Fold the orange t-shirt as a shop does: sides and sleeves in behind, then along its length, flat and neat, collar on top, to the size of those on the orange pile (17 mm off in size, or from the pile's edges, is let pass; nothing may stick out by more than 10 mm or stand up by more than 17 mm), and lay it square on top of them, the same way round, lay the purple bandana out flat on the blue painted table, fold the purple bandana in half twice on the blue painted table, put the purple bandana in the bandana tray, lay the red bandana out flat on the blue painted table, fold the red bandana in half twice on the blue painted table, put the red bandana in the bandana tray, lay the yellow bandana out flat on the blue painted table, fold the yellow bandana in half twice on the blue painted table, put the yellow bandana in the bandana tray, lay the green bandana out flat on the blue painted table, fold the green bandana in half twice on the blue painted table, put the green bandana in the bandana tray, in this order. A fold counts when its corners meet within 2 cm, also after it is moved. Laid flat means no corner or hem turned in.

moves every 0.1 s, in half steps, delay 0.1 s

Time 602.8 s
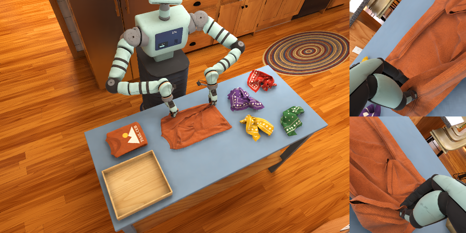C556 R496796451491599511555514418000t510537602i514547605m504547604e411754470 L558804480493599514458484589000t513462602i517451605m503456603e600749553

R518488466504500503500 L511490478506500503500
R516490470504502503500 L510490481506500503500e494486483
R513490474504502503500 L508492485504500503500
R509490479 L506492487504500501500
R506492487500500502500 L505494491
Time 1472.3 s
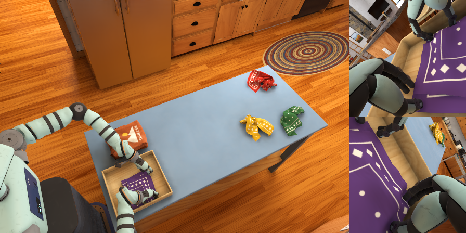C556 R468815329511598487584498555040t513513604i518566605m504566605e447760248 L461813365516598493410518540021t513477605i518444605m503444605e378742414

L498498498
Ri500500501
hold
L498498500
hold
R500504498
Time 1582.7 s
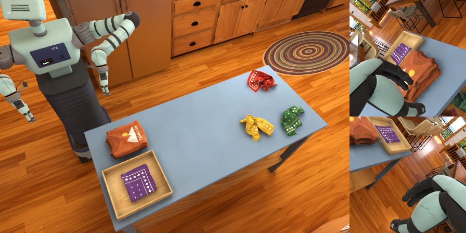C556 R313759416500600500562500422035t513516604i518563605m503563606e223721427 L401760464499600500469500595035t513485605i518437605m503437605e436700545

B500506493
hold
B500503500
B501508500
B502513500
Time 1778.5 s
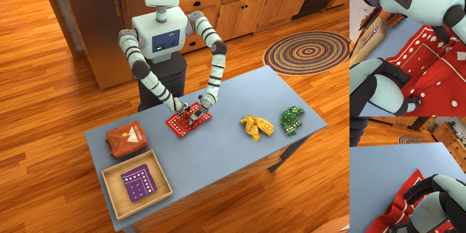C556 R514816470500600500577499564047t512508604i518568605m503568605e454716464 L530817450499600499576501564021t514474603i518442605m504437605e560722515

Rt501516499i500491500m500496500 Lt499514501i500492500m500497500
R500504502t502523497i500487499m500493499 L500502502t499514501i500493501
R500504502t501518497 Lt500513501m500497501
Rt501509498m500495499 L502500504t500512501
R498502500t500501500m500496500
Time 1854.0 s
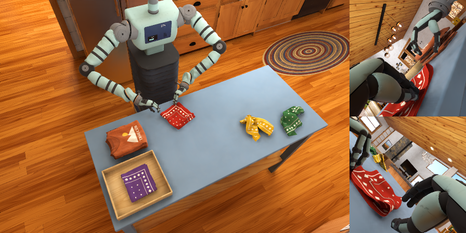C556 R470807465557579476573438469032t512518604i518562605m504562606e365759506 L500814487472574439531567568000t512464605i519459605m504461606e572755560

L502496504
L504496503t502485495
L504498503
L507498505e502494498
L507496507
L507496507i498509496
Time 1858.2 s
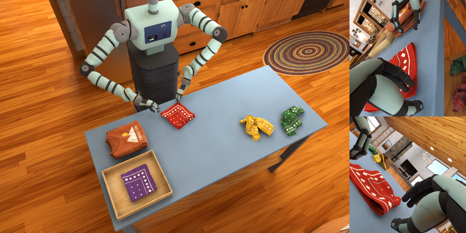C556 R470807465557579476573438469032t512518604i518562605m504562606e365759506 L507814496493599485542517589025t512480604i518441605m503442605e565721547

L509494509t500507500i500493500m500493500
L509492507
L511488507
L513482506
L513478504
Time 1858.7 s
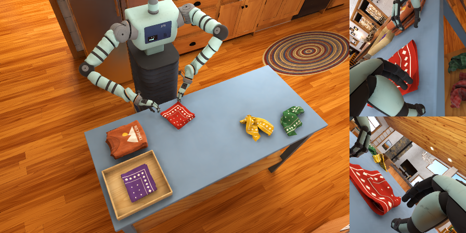C556 R470807465557579476573438469032t512518604i518562605m504562606e365759506 L510813498494599487542515590038t512486604i518435605m503435605e565718547

L513476504
L513476504
L513478504
L511478505
L506480503
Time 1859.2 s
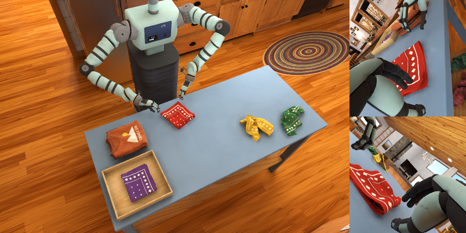C556 R470807465557579476573438469032t512518604i518562605m504562606e365759506 L513807498494599487542515590039t512486604i518434605m503435605e568712550

L506486503
L504490503
hold
hold
hold
L498498498t500498500i500501500m500501500
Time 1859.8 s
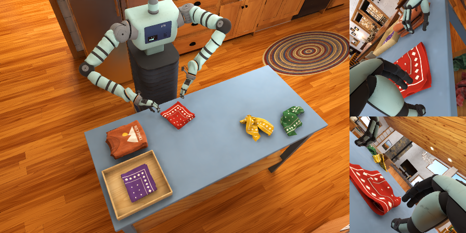C556 R470807465557579476573438469032t512518604i518562605m504562606e365759506 L514805498494599487542514590039t512486604i518434605m503435605e569710552

L493498493t501493500i499504500m500502500
L488500487500498500500t500498500i500501500m500501500
L484502482498496500500t501495500i500503500m500502500e475504479
L479504478498496500500t500503500i500499500m500501500e473508477
L477504477498496500500e475512479
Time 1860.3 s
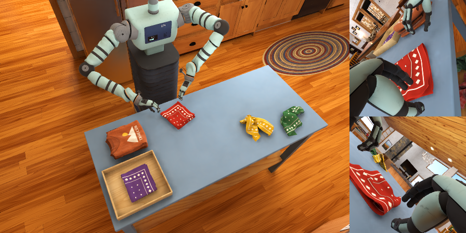C556 R470807465557579476573438469032t512518604i518562605m504562606e365759506 L511806494494599486540515590033t513482604i518437605m503436605e565710549

L477504475498496500500t500503500i500499500e475514479
L477506475498496500500m500499500e477516481
L479506478496496502500e478514483
L482506482e478512485
L486504488498498500500e482510488
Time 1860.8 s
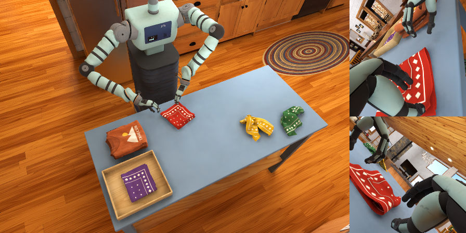C556 R470807465557579476573438469032t512518604i518562605m504562606e365759506 L505808488494599485537516591036t513485604i518436605m503436605e558713543

L491504493e491512493
L498506496
L500506500
L500506504
L500506504
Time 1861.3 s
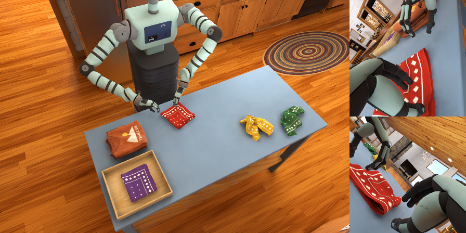C556 R470807465557579476573438469032t512518604i518562605m504562606e365759506 L503810485494599484536517592036t513485604i518436605m503436605e556716541

L502508504
L502508504
L500506504
L500506504
L500506504
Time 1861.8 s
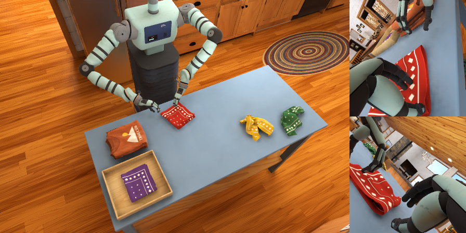C556 R470807465557579476573438469032t512518604i518562605m504562606e365759506 L503813486494599484536517592036t513485604i518436605m503436605e556719541

L500504502
L502502502
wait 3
L500498502
hold
hold
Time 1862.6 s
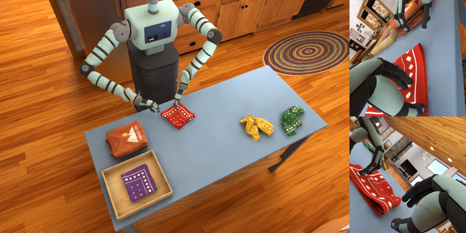C556 R470807465557579476573438469032t512518604i518562605m504562606e365759506 L503815485494599484536517592036t513485604i518436605m503436605e556721541

L500500504
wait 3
L500500502
hold
Lt500501501
hold
L500500502
hold
hold
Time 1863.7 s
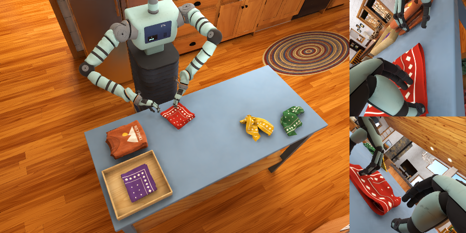C556 R470807465557579476573438469032t512518604i518562605m504562606e365759506 L503815486494599484536517592036t513484605i518436605m503436605e556721541

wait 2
L502496502500500500500
L502496502502498500500t500502500
L504492501504496500500
L504486503506498497500
L506482503508498497500t500500499
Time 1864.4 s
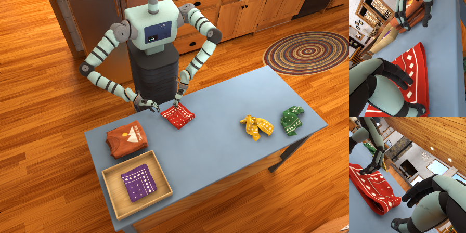C556 R470807465557579476573438469032t512518604i518562605m504562606e365759506 L504814485495599487535514593037t513486605i518436605m503436605e555719541

L506480503510496497500
L506480503512496497500t500499500
L508482501512496497500
L506482501510496497500
L506484503508498497500
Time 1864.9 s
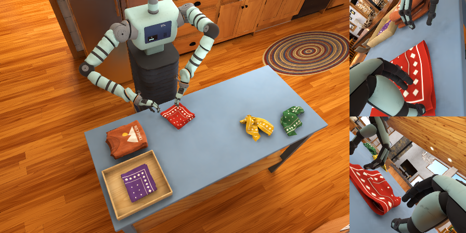C556 R470807465557579476573438469032t512518604i518562605m504562606e365759506 L506810486498600496532504595037t513485605i518436605m503436605e550710539

L504488503504498498500
L504490501504498498500
L502494502
L500496502500500500500
hold
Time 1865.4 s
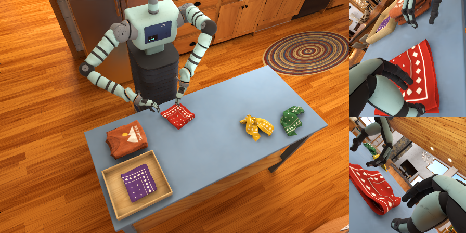C556 R470807465557579476573438469032t512518604i518562605m504562606e365759506 L506808486500600500531500595036t513485605i518436605m503436605e545705539

hold
L498498502502500500500
L496498499504500500500
L491500493506500497500
L487500490508500497500
L484500488508500497500
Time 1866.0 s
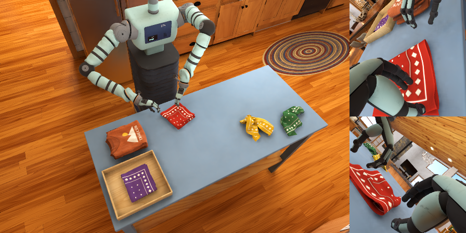C556 R470807465557579476573438469032t512518604i518562605m504562606e365759506 L505808485501600503531497595036t513485605i518436605m503436605e541704538

L484500486508502497500
L486502488510502497500
L486502488508500497500
L487500492506500497500
L491500495
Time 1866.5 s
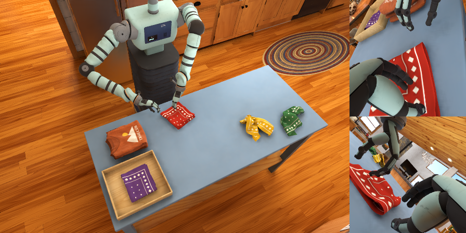C556 R470807465557579476573438469032t512518604i518562605m504562606e365759506 L501810481504599511531488594036t513485605i518436605m503436605e525702535

L496504499
L500508502500500500500
L502510502
L500510502
L498510502
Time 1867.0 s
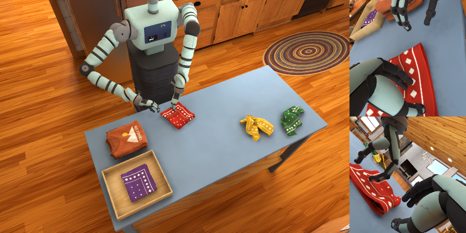C556 R470807465557579476573438469032t512518604i518562605m504562606e365759506 L500811480504599513531486594036t513485605i518436605m503436605e521704534

L498508502
L500506504
L500504504
hold
hold
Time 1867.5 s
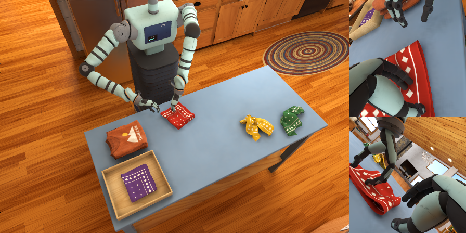C556 R470807465557579476573438469032t512518604i518562605m504562606e365759506 L499815480504599513531486594036t513485605i518436605m503436605e522707533

hold
L502498504
L502500504
hold
L500500504
L500502504
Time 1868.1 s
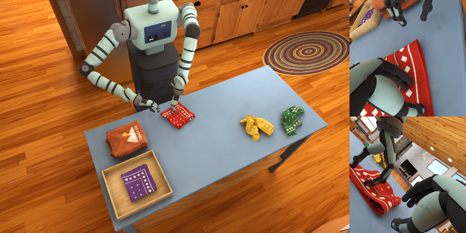C556 R470807465557579476573438469032t512518604i518562605m504562606e365759506 L500815480504599513531486594036t513485605i518436605m503436605e522707533

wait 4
Li500500501
hold
hold
hold
L501502506
L499502508
L497500510
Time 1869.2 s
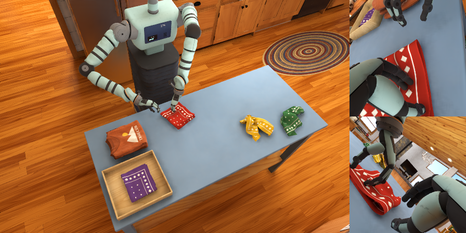C556 R470807465557579476573438469032t512518604i518562605m504562606e365759506 L500815480504599513531487594036t513485605i518437606m503436605e523708533

L498500512
L496500513
L496500515i500500499
L494498517
L492498519502500500500
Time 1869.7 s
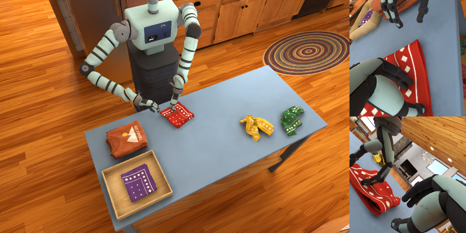C556 R470807465557579476573438469032t512518604i518562605m504562606e365759506 L498815482504599513531487594036t513485605i517436606m503436605e523707533

L492498519i501500500
L492498519
L494498519
L492498519
L492500519
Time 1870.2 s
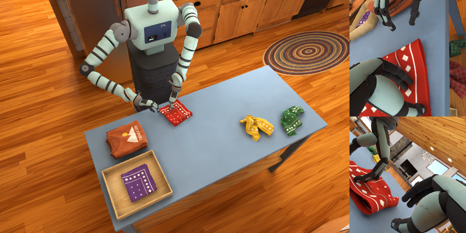C556 R470807465557579476573438469032t512518604i518562605m504562606e365759506 L496815486504599513531486594036t513485605i518436605m503436605e524706534

L494498519
L492498519
L492500519i500500501
L494500519
L494498517i499500501
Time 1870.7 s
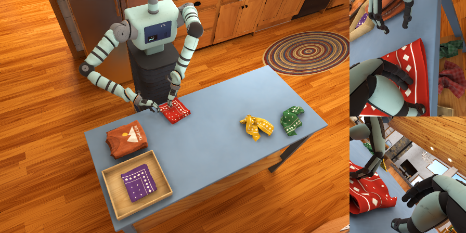C556 R470807465557579476573438469032t512518604i518562605m504562606e365759506 L494815491504599513531486594037t513485605i518436605m503436605e526705534

L494500515
L496500513i500501500
L498500512
L499498510
L499498508
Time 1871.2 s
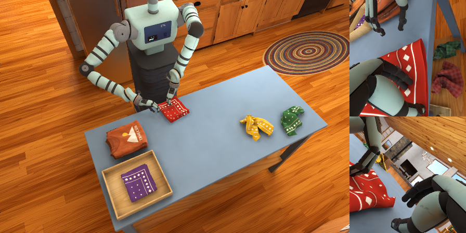C556 R470807465557579476573438469032t512518604i518562605m504562606e365759506 L492815494504599513531486594037t513485605i517436606m503436605e527705534

Li500501499
hold
hold
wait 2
L500498504
L501498506
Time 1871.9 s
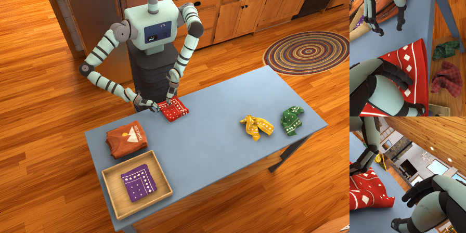C556 R470807465557579476573438469032t512518604i518562605m504562606e365759506 L492815494504599513531486594036t513485605i518437605m503436605e526705534

L499498508i500499500
L497498508500498498500i500499501
L497498508
L497498508500500500500i501500501
L499500508
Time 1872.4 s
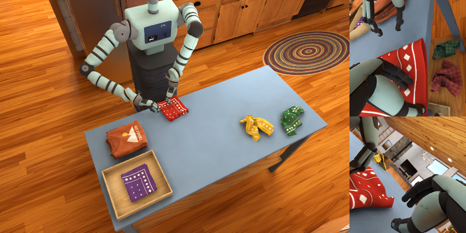C556 R470807465557579476573438469032t512518604i518562605m504562606e365759506 L491815496505599513530486594037t513485605i517436606m503436605e526704534

L499500508
hold
hold
hold
R500494502500502500500 L502492504t500505499i500494499m500495500
R500492502 L502484504t500505500i500493499e502490504
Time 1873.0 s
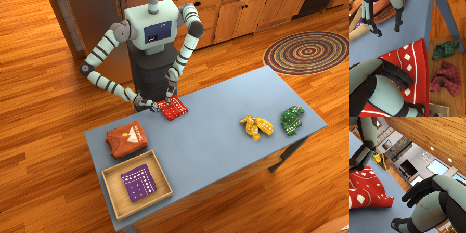C556 R470807465557579476573438469032t512518604i518562605m504562606e365759506 L491815497505599513530486594036t513485605i518436606m503436605e526704534

R502490502502502502500 L502474504e509484507
R502486502502502504500 L502466504i500499500e511478509
R502480500502502504500 L504462503e511478509
R502480498502504504500 L504464503
R502476498503504506500 L504470503500502500500
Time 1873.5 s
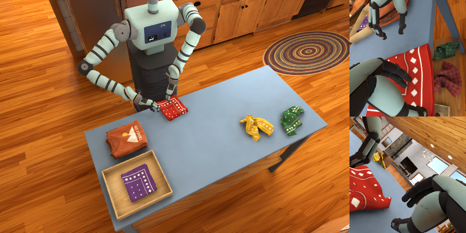C556 R470805465555580476573440467032t512518604i518562605m504562606e365752502 L492808497505599513530486594047t512490605i518431605m503431605e529699536

R500474498503504506500 L503480506
R500472496503506508500 L505490507498500502500
R500472496503506508500 L507496511494500503500
R501470494503508508500 L510502515490498503500
R501468494505508507500 L512502519486498504500
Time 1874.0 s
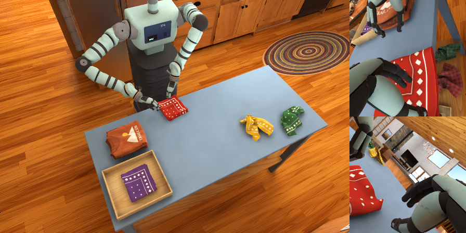C556 R469799463549584476574445461032t512518604i518562605m504562606e368740497 L493804498504599511531488594046t512490605i518431605m503431605e533696538

R500468496505506507500 L513502523484498504500
R497466494505506507500 L513502525480498504500
R499466494505508507500 L513504527479498507500
R499468494503508508500 L514506529477496507500
R501468496503506508500 L514508529475496507500
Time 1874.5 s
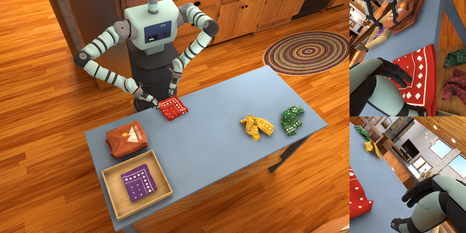C556 R469791461541588477575453453032t512518604i518562605m504562606e370727494 L496806503500600495529505596046t513490605i518431605m503431605e550707540

R501468496505506507500 L514508529473496507500
R499468494505508507500 L511508527473496507500e543562519
R499470494503506508500 L511508527475498507500
R500472496503506508500 L509508523477498507500e540570529
R500474498503506506500 L506508519477496507500e541578535
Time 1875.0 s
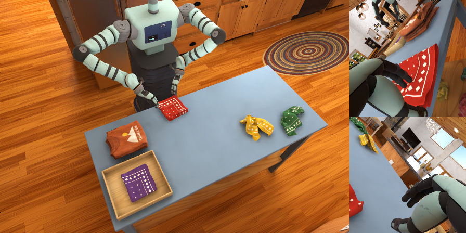C556 R468783458533592478575460447032t512518604i518562605m504562606e372717493 L499808509493595471525530592046t513490605i518431605m503431605e564724546

R502478498503504506500 L508508517479496507500e530566531
R502480498503504506500 L505508511481498506500
R500482498502504504500 L503510506482498504500
R500484498502504502500 L500510504482498504500
R500488500500502502500e506482499 L498510502482498504500
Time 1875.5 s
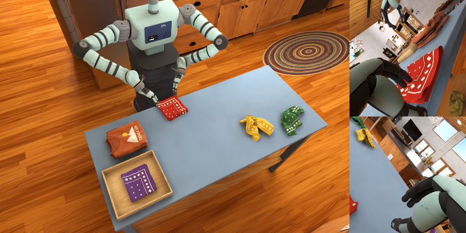C556 R468778457528594479574465443032t512518604i518562605m504562606e374710493 L501811511489588453520548585046t513490605i518431605m503431605e571740553

R500492502 L500512500482498502500e502544520
R500494502 L500512500484498502500e505546524
L502512502484498504500e503542522
L500512502484500504500e500536516
L500512500486500504500e496530513
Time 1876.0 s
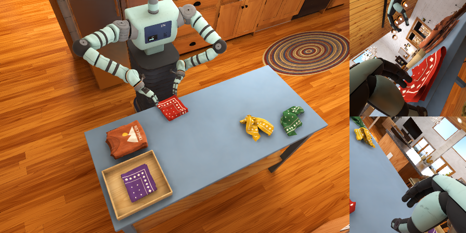C556 R468776457527594479574466442032t512518604i518562605m504562606e375708493 L500814511488579440516562577046t513490605i518431605m503431605e571753558

L500510500488498503500e493524509
L500506500490498501500
L500504502492500501500
L500502502
L500500502498500500500
